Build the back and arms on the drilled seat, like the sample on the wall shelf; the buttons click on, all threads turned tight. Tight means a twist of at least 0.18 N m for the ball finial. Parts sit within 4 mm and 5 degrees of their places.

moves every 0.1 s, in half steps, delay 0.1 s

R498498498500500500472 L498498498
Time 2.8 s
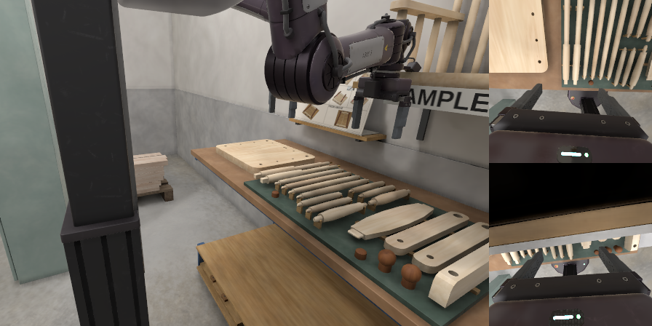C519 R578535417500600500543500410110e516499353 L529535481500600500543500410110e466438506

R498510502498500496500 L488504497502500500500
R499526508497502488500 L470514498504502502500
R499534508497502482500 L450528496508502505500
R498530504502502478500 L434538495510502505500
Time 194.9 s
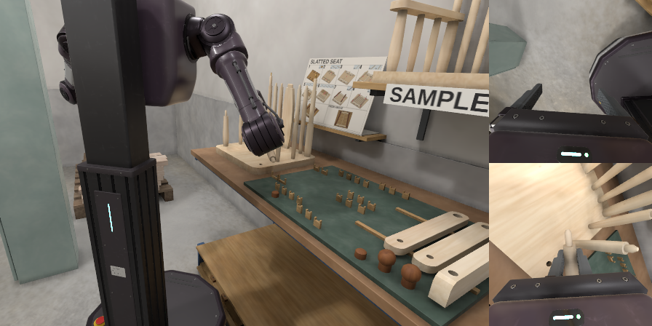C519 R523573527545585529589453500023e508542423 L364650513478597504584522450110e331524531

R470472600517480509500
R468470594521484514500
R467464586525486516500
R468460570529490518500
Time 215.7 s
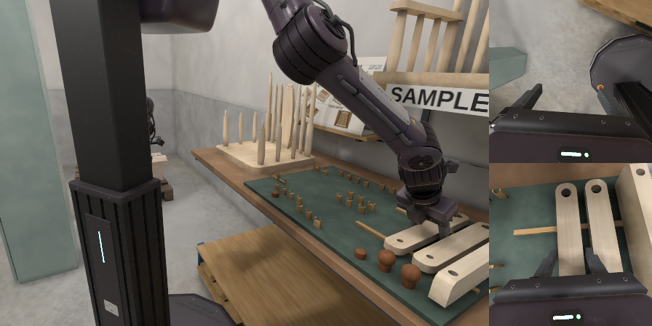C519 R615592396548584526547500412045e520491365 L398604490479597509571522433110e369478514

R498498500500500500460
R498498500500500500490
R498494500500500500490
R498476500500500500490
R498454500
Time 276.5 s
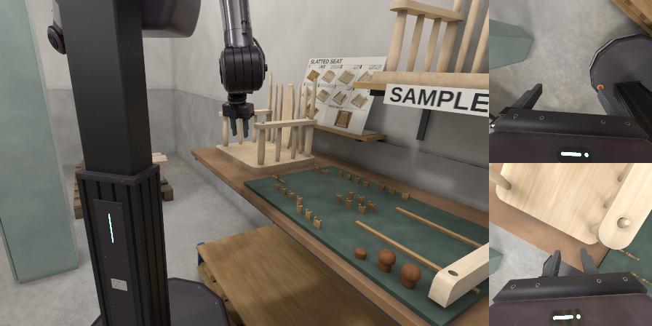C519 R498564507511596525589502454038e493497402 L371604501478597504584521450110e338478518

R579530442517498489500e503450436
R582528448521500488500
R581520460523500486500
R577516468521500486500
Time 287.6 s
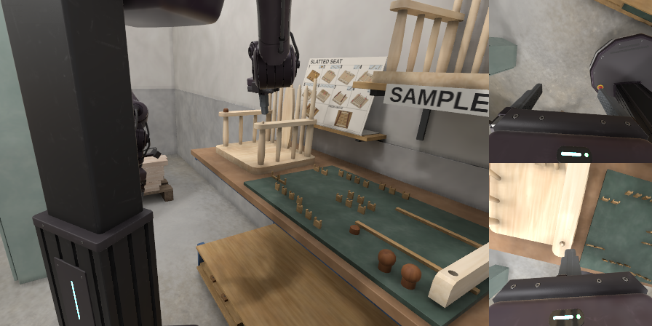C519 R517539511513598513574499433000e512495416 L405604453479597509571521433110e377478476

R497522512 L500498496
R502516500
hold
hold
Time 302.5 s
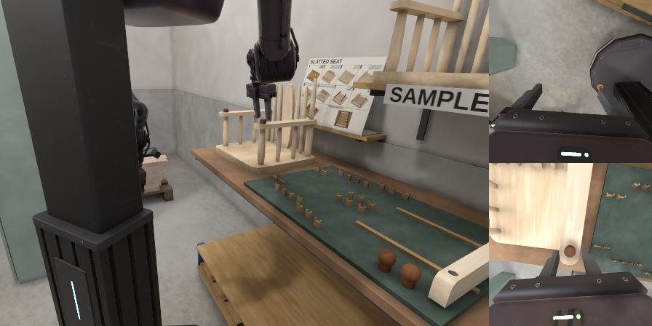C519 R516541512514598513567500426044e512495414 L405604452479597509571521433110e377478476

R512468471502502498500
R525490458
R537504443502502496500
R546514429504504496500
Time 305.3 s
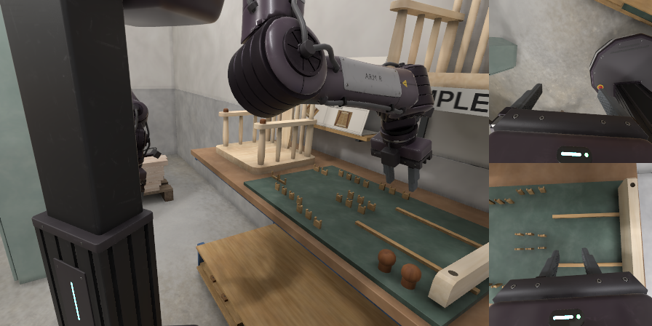C519 R595564395537590523552500415044e505499333 L405604452479597509571522433110e377478476

R555524416502504494500
R555526416502504496500
R557528418502504496500
R552526422502504496500
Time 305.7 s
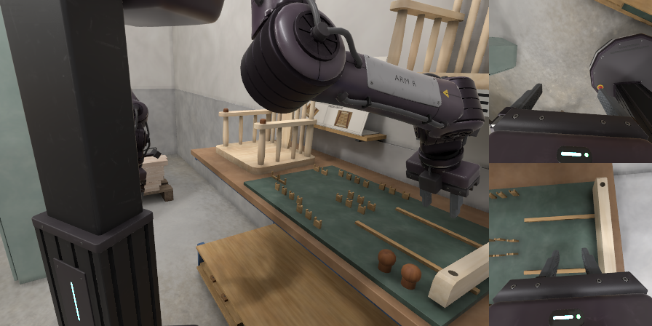C519 R608570377541588523550500413044e510497330 L405604452479597509571522433110e377478476

R546524427502502496500
R535518443502502496500
R525512460
R514506477500502498500
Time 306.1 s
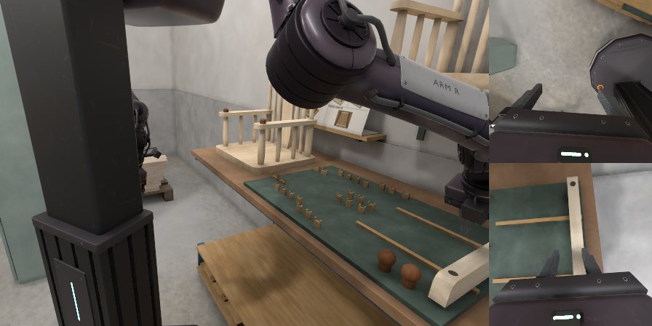C519 R617576363543587524548501412044e516495329 L405604452479597509571522433110e377478476

hold
hold
hold
hold
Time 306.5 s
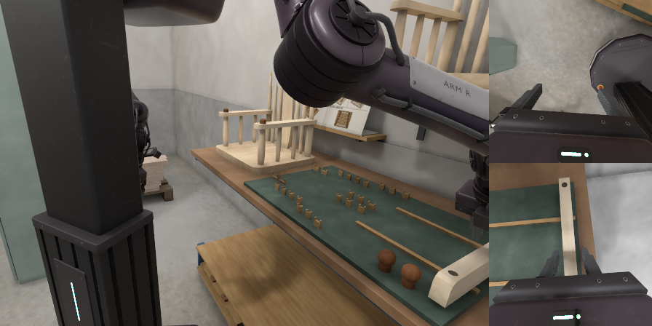C519 R619576361544587524548500412044e517495329 L405604452479597509571522433110e377478476

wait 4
R496498500
R494498502
hold
hold
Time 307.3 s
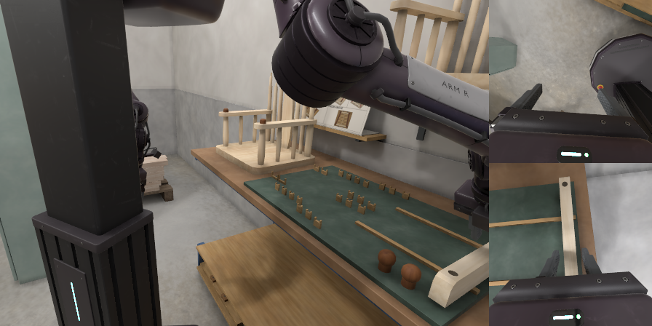C519 R618576361544587524547500412044e516495329 L405604452479597509571522433110e377478476

R500500500
R506514504
R511530509
R515538511
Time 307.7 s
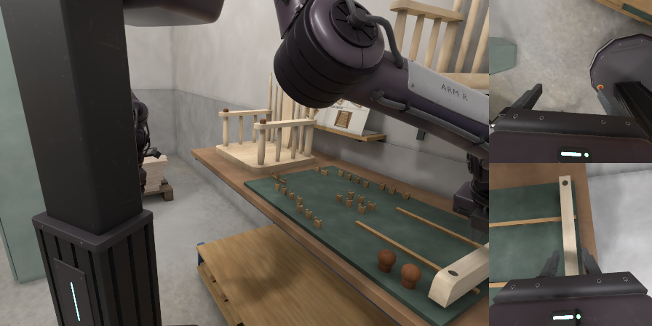C519 R620580362544587524548500412044e518496330 L405604452479597509571522433110e377478476

R517536511498500498500
R515532509
R511526507500500500500
R506514502
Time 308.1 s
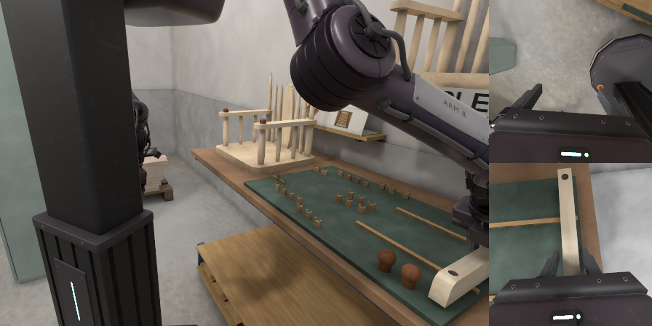C519 R623588365544587523548500412044e524497335 L405604452479597509571522433110e377478476

hold
hold
R496498500
hold
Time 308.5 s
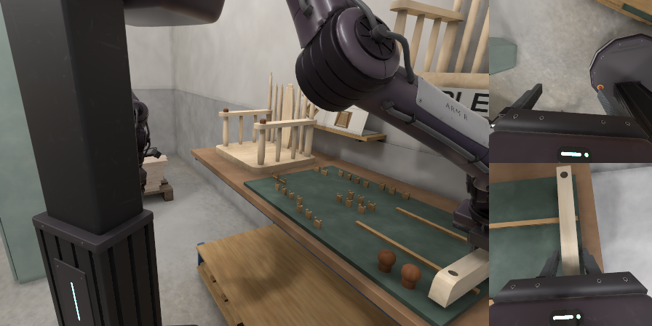C519 R624588365544587524548500412044e524497335 L405604452479597509571522433110e377478476

hold
R498498500500500500460
R498498500500500500460
R498498500500500500460
hold
R498498498500500500470
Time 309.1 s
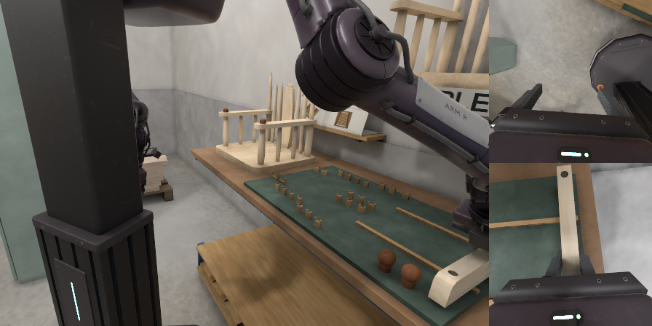C519 R624588365544587523547500412028e524497335 L405604452479597509571522433110e377478476

hold
R498488500
R498468500
R498448502
R494438504
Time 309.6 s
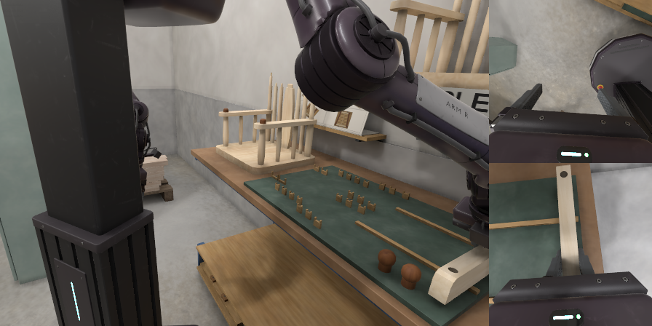C519 R624584365544587523547500412028e523497333 L405604452479597509571522433110e377478476

R489444511
R486460523
R477474536
R470476550
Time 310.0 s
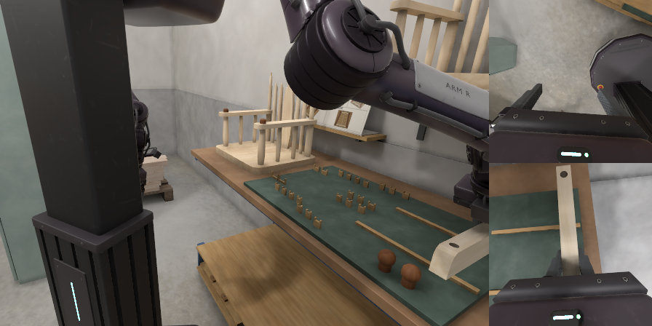C519 R621574369544587523547500412028e519497332 L405604452479597509571522433110e377478476

R465474559
R461472565
R465476559
R474482544
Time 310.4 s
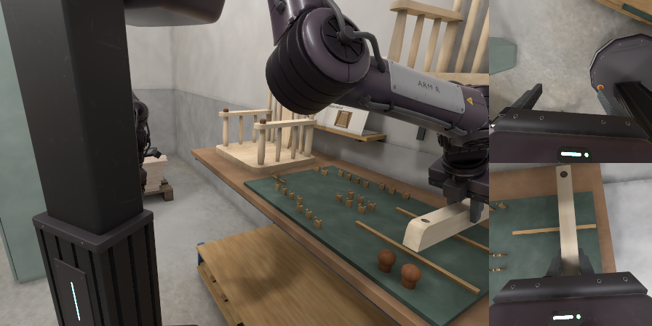C519 R614570382544587523547500412028e513499333 L405604452479597509571522433110e377478476

R484488525
hold
hold
R498498498
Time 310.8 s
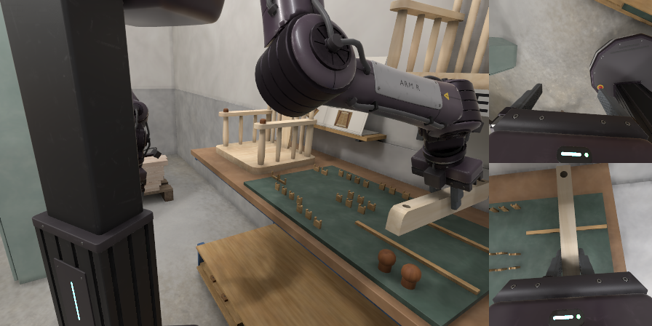C519 R612568387544587523548500412028e512499334 L405604452479597509571522433110e377478476

hold
B501502500
B506508500
B512517500
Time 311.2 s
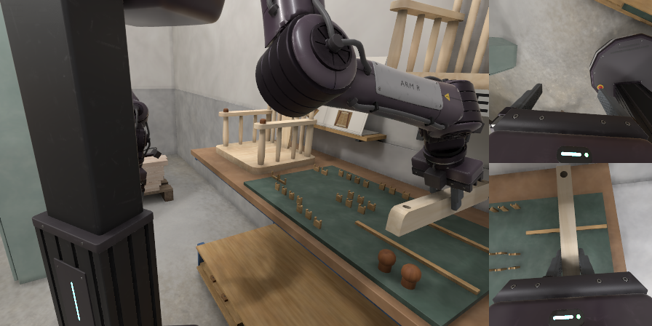C519 R612568387544587523548500412028e512499335 L405604452479597510571522433110e376478478

R494494504500500498500 B519526500
B524534500
B529540500
B533546500
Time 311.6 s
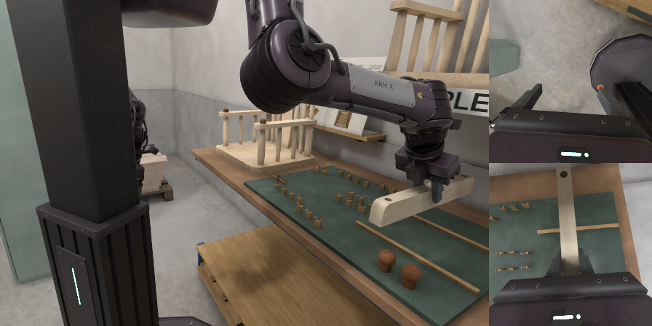C519 R604568400544587524548500412028e503499350 L398604466479597510571522433110e368478493

B535550500
B537552501
B538553501
B538553500
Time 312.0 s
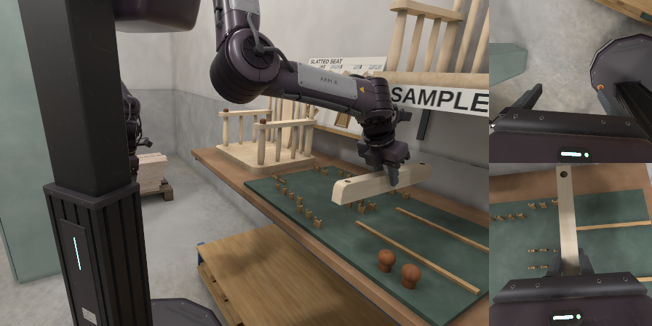C519 R591568425544587524548500412028e490499375 L385604490479597509571522433110e354478517

B537552500
B535548500
B532544500
B527538500
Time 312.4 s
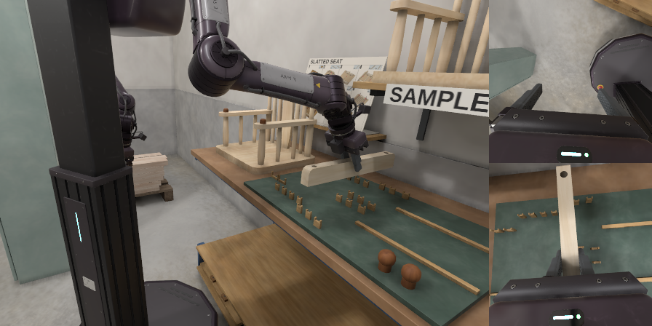C519 R578568449544587523548499412028e477499398 L372604515479597509571521433110e342478541

B522531500
B516523500
B510515500
B505506500
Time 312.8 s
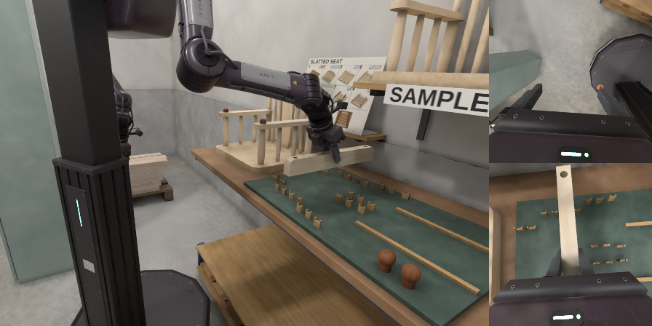C519 R570568463544587523548499412028e471499410 L364604528479597509571521433110e335478553

hold
hold
hold
hold
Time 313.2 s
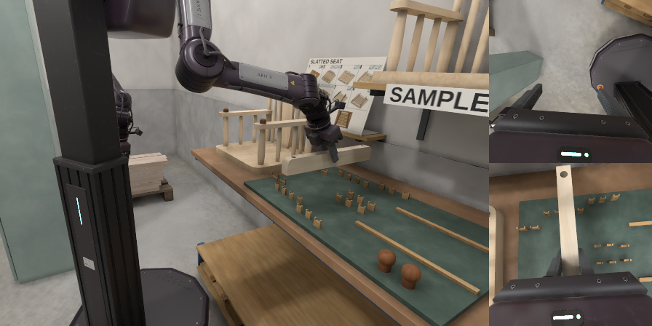C519 R571568463544587524548500412028e471499410 L364604528479597509571522433110e336478553

hold
hold
hold
hold
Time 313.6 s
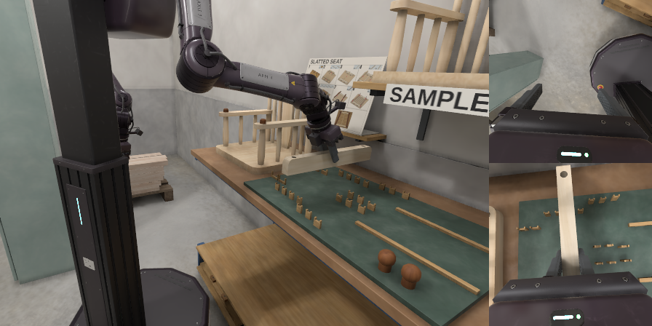C519 R571568464544587524548500412028e471499411 L364604529479597509571522433110e336478553

hold
R490476505498494496500
R477454516496486494500
R464436527497480492500
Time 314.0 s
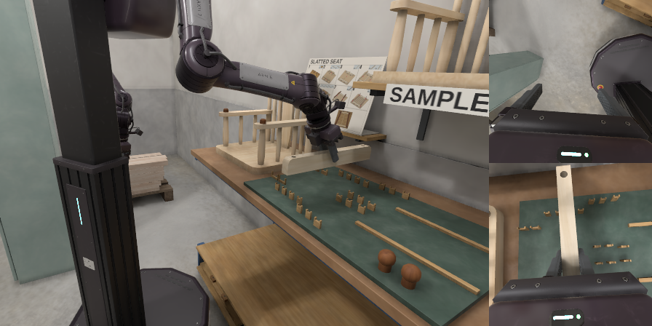C519 R570565465545586524551498414028e470499409 L364604529479597509571522433110e336478553

R455424537497478488500
R446420546499476486500
R440426553501476486500
R437436561503480486500
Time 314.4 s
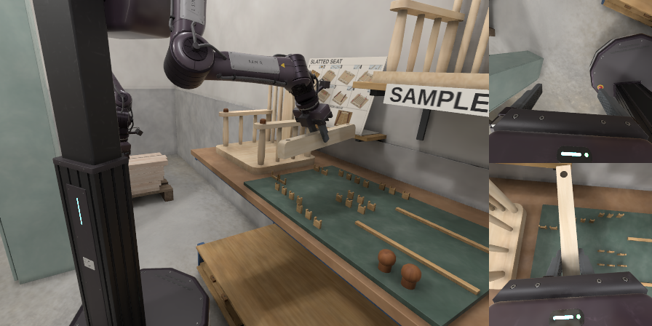C519 R559549474547583531564491424028e463496404 L364604529479597509571522433110e336478553

R434444567505482488500
R430454571507484489500
R430462575509488489500
R430468577511492491500
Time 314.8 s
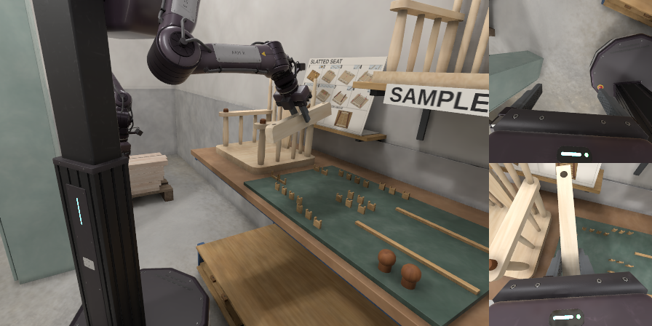C519 R545539489550577540572488432028e456494402 L364604529479597509571522433110e336478553

R431472581511492491500
R439468583509492491500e516504503
R449460584507492493500e537514515
R461450585504490494500
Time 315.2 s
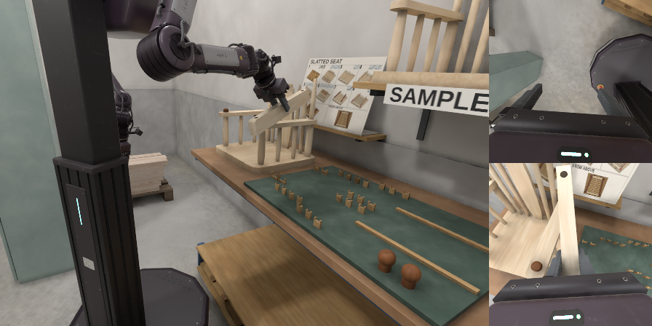C519 R531532508553570548576487436028e459495403 L364604529479597509571521433110e336478553

R471442584504488494500
R483436583502488494500
R496430580498488494500
R506426575496488494500
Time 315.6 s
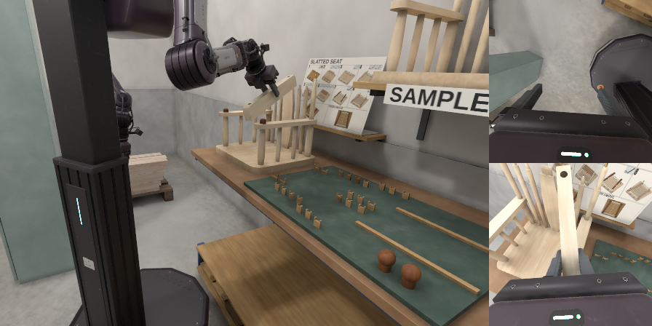C519 R526519527551568553580485442028e473502416 L364604529479597509571522433110e336478553

R514422571496488496500
R521420570494486496500
R525422568494486496500
R529424568494484498500
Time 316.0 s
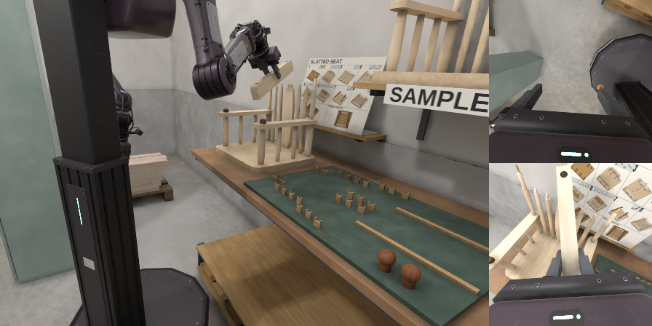C519 R530503543548569555585479452028e478508440 L364604529479597509571522433110e336478553

R531426569494480500500
R531434569494474502500
R533446565494470504500
R529460559494468506500
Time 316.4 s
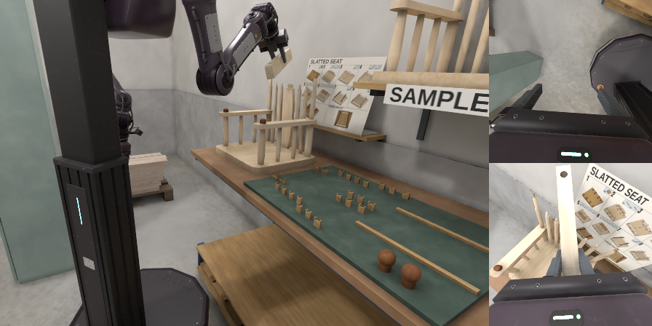C519 R537489559537573558593478469028e473504474 L364604529479597509571521433110e336478553

R526472550494468506500
R523486540493466507500
R520496532493466507500
R516504525493466509500
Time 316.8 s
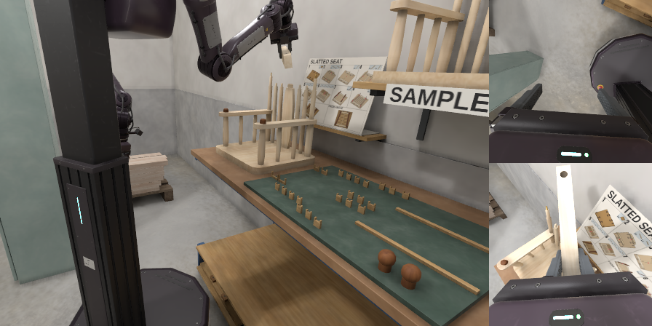C519 R543485570516578561598483496028e473492496 L364604529479597509571521433110e336478553

R516508521491466509500
R517510519491466507500
R517510517489468507500
R517510517489468507500
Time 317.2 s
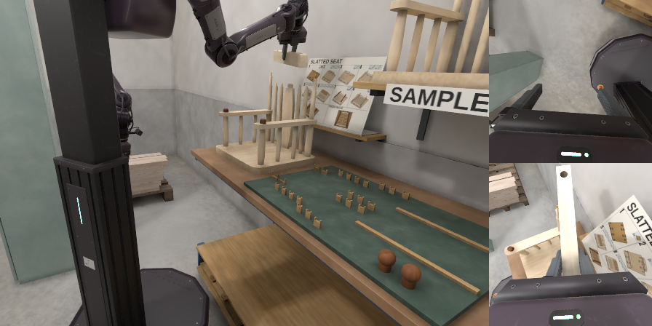C519 R547488575495582556597490523028e480480505 L364604529479597509571521433110e336478553

R517510517489468507500
R513512513492472505500
R511512509494478504500
R508516505496486502500
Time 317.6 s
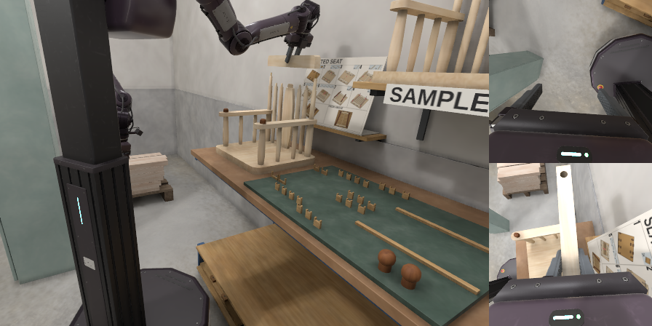C519 R550492580478586547589498546028e491471507 L364604529479597509571522433110e335478553

R502516500498492502500
R498508498498496500500
hold
R498496498
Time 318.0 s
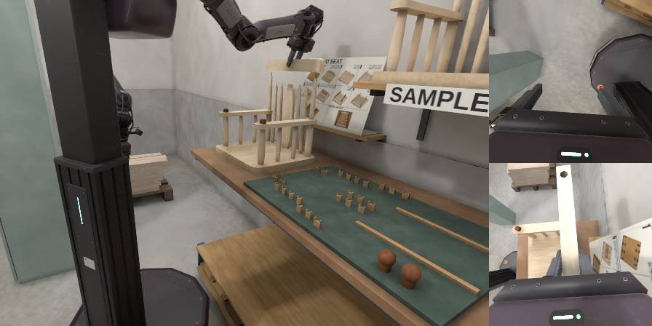C519 R551495581475587543586500551028e493470506 L364604529479597509571522433110e335478553

hold
hold
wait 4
R498494494
hold
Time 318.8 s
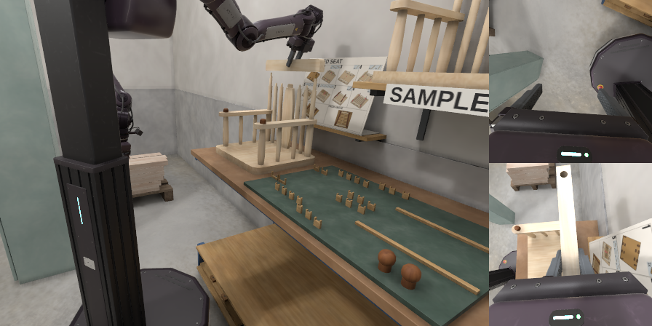C519 R551495581475587543586499551028e493470506 L364604529479597509571522433110e335478553

R498496496
hold
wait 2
R498500498500500502500
R498506498
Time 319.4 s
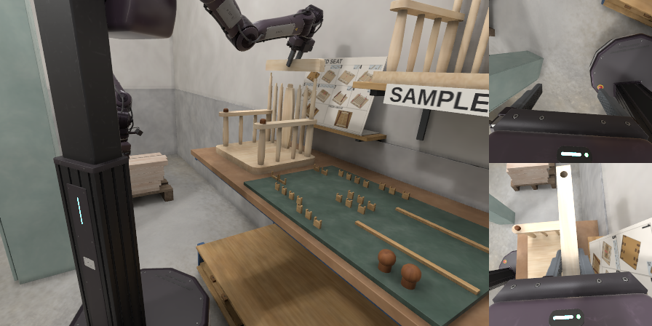C519 R551495580475587543586500551028e493470506 L364604529479597509571522433110e336478553

R500508498
R498508498
R498506498
R496506498
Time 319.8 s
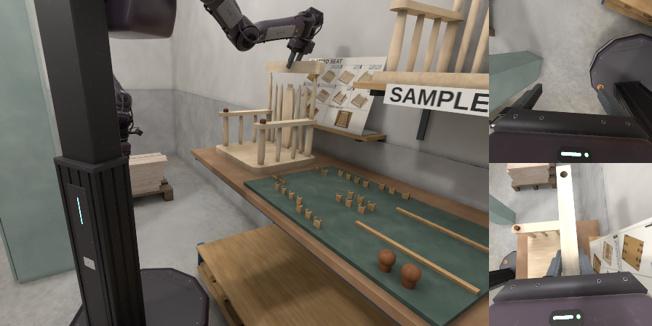C519 R551497581474587543586500551028e494471506 L364604529479597509571522433110e336478553

R498508496
R498508496
R498508496
R498508496
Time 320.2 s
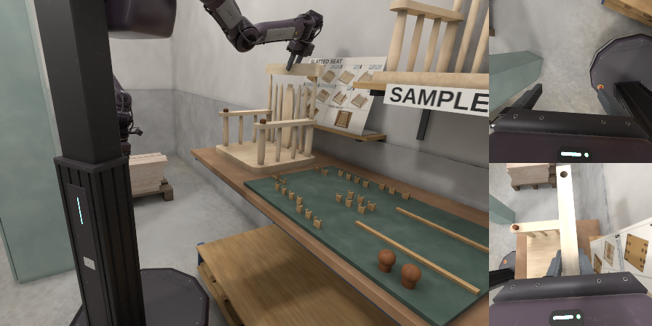C519 R551500581474587543586500551028e494471505 L364604529479597509571522433110e335478553

R498508496
R498506496
R498506498
R498506498
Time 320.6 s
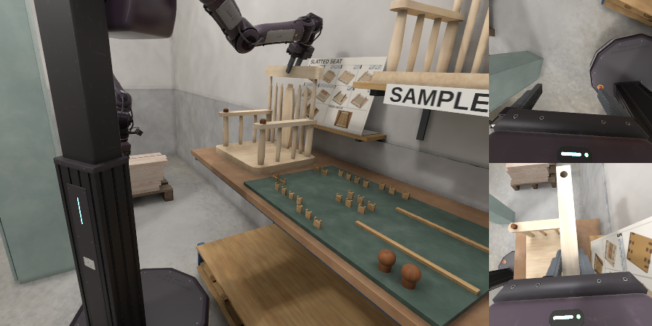C519 R551502581474587543586500551028e494472505 L364604529479597509571522433110e335478553

R498508498
R498508496
R498508496
R498508496
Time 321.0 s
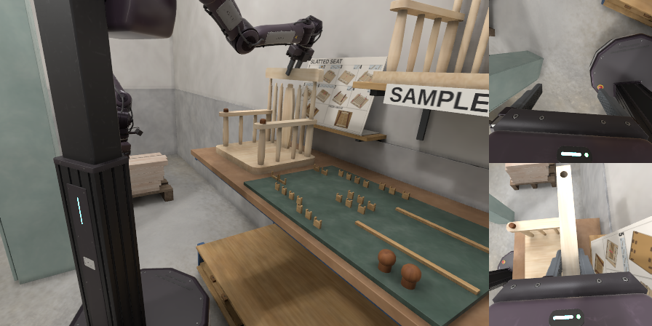C519 R551505581474587543586500551028e494473504 L364604529479597509571522433110e336478553

R496508498
R498506498
R498506498
R498508496
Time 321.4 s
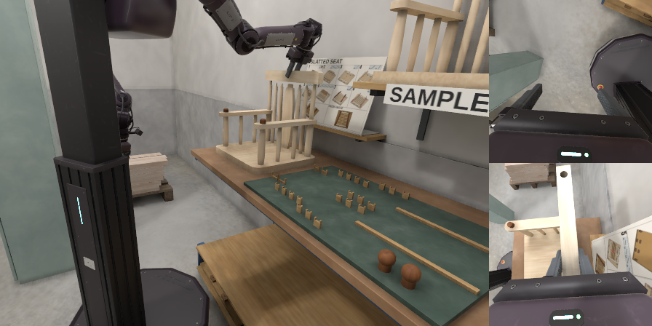C519 R551507581474587543586500551028e494474504 L364604529479597509571522433110e336478553

R498508496
R498506496
R498506496
R498508498
